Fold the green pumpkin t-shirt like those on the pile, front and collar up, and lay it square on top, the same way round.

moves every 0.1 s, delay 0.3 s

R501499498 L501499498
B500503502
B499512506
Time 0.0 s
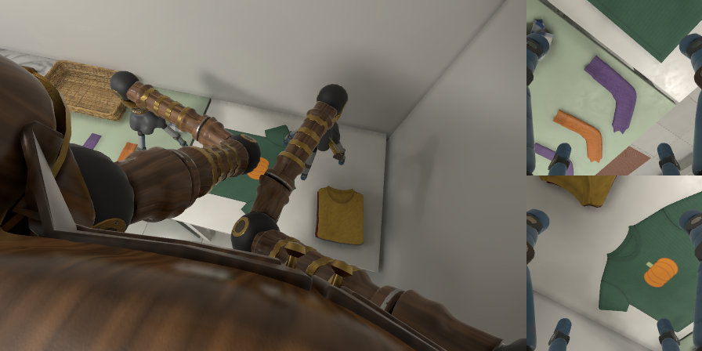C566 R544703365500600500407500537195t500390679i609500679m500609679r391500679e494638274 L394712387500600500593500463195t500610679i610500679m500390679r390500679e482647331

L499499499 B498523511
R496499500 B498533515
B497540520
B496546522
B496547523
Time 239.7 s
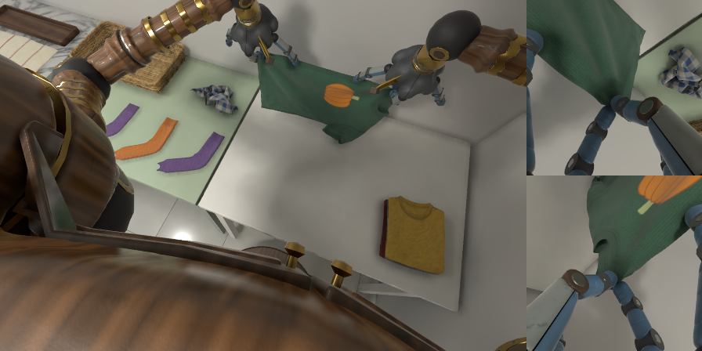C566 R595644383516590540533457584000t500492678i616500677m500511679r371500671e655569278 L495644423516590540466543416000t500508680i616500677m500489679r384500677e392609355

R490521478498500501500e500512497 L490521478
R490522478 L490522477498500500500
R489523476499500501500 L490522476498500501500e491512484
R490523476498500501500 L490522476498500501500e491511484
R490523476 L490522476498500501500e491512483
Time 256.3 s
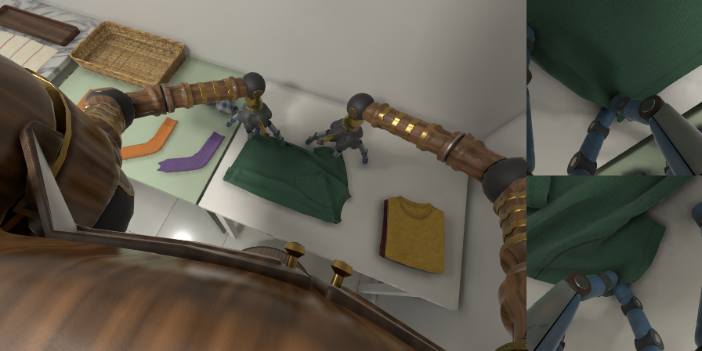C566 R573725378500600500537500593000t500492679i621500674m500511679r378500673e625615296 L489724399500600500463500407000t500508679i624500674m500489681r371500671e401625350

Lr502500501
Lr504500502
hold
hold
Lr503500501
hold
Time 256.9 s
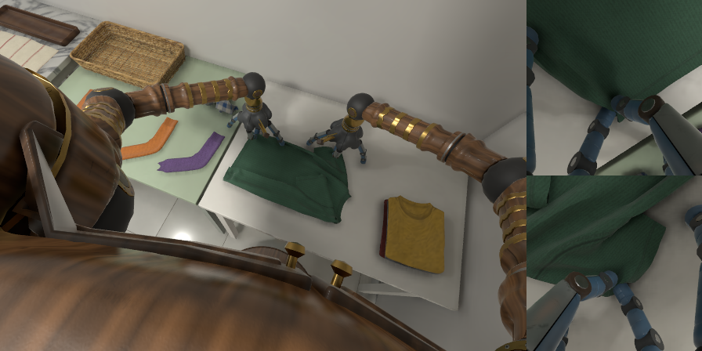C566 R573725378500600500537500593000t500492679i615500677m500511679r384500677e625615296 L489724399500600500463500407000t500508679i621500676m500489681r377500674e401625350

Lr502500501
Lr503500501
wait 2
R500499497 L500499499
R500496496 L500496498
R499492494 L499493497
R498487491500499499500 L498491495
R497483488501499499500 L497490493
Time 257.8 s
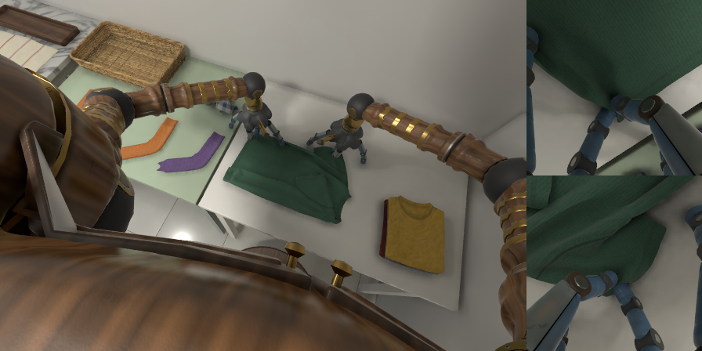C566 R572724377500600500537500593000t500492679i615500677m500511679r384500677e625615295 L489724399500600500463500407000t500508679i621500676m500489681r385500677e401624350

R496481485 L497490492
R494479482501500500500e512491494 L497491492501501499500
R492478478501500499500 L496491491502501499500
R491479476502500499500 L495491490502500499500
R491480476 L496492489
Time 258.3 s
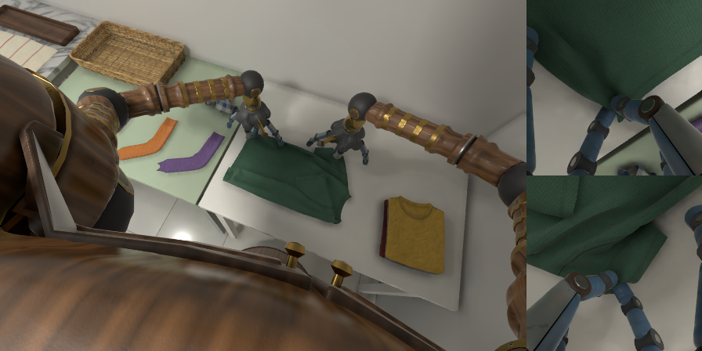C566 R571716372501600501537498593000t500492679i615500677m500511679r384500677e630612292 L487720396500600501463501407000t500508679i621500676m500489681r385500677e398623349

R491482476501500500500 L496494489502500500500
R492485478502500499500e508494494 L496495490503500499500
R493487479502500499500 L496495491
R493488482 L497496491501500499500
R494492485501500500500 L497497492502500500500e495498498
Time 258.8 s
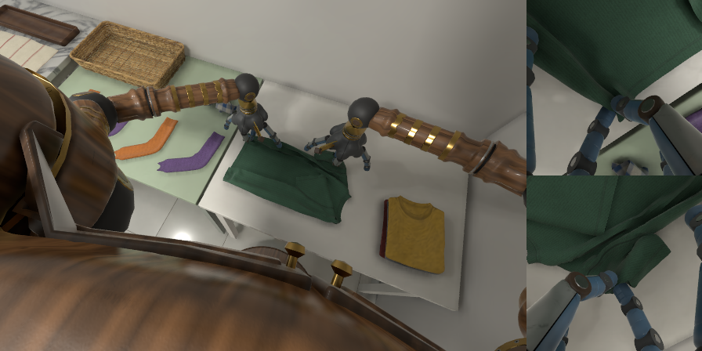C566 R566705360502600506537494593000t500492679i615500677m500511679r384500677e637609287 L485716392502600505463505407000t500508679i621500676m500489682r385500677e392623345

R496494488501500499500 L498498493
R499496492 L499498496
hold
hold
hold
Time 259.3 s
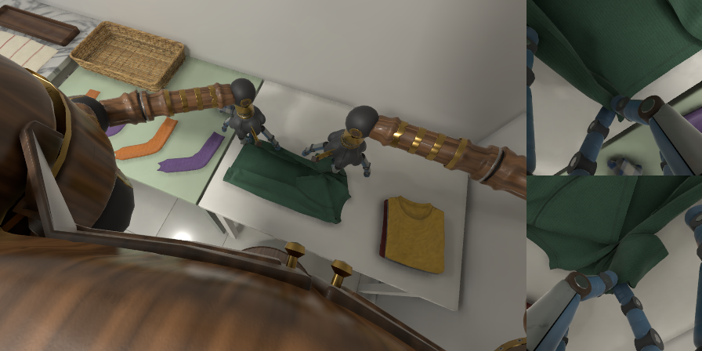C566 R563701352504600509536491593000t500492679i615500677m500511679r384500677e640608283 L484714388503600508463508407000t500508679i621500676m500489682r385500677e388623342

hold
hold
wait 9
R498501494 L499499497501500499500
R496503490501500500500 L498500495502500499500
R494505486502500500500 L497500493502500499500
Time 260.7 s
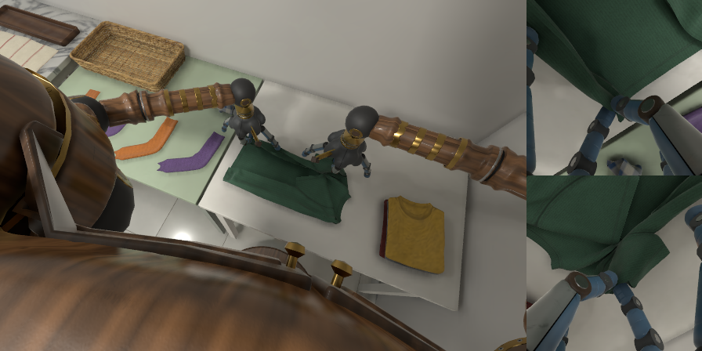C566 R563701352504600508536491593000t500492679i615500677m500511679r384500677e640608283 L483714388503600507463508407000t500508679i621500676m500489682r385500677e387623342

R493506484502500499500e500505496 L498500491502500499500
R493508481502500499500e500505496 L497501491502500499500
R492509480503500499500e500508494 L496502491503500499500
R491510479503500499500e499511492 L497502490503500499500
R491511478503500499500e498511492 L497502490503500499500
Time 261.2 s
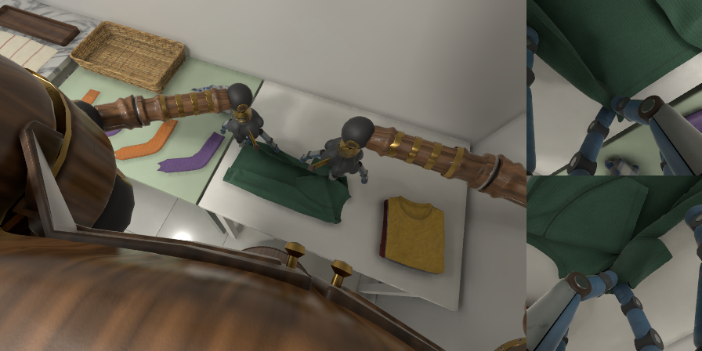C566 R560703346504599511536489592000t500492679i615500677m500511679r384500677e641610281 L482715385505599511463512408000t500508679i621500676m500489682r385500677e385624339

R492512478503500499500e498510492 L497503491503500499500
R492514479503500499500e498511493 L496504491503500499500
R493514480503500499500e497512493 L497504491503500499500
R493513482503500499500e496512493 L498504492504500499500
R494512484503500499500e496510495 L498504493503500499500
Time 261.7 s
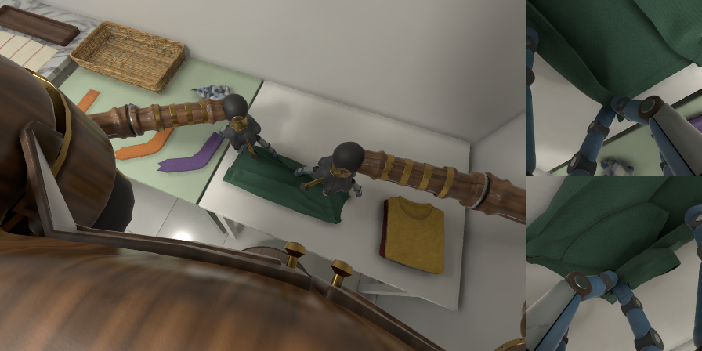C566 R555710335506599516536483592000t500492679i615500677m500512679r384500677e640615277 L480717381507598516463517409000t500508679i621500676m500489682r385500677e381625334

R495512486503500499500e496509496 L498504494502500499500
R496510488502500499500e496508496 L498504495502500499500
R497507491e497506497 L499503496502500499500
R498504494501500500500e498503499
hold
